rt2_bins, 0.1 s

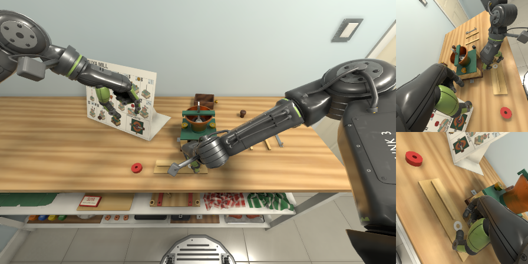R 390 30 23, 0 0 -100, 87 50 0, 18, tips 17 24 106, 17 70 108, 6 43 75, -10 40 66, -21 39 60. L 430 212 244, 0 -1 -100, -43 90 0, 22, tips 15 -21 125, 15 -73 126, 7 -43 74, -10 -40 66, -21 -39 59. Base. Head 0 46. Camera 103 2 497, 70 0 -72, 0 -100 0

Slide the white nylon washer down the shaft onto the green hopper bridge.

0 128 128 123 128 128 128 208 128 128 128 128 128 128 128 128 128 128 128 128 128 128 128 128 128 128 128 128 128 196 128 128 128 128 128 128 128 128 128 128 128 128 128 128 128 128 128 128 128 128
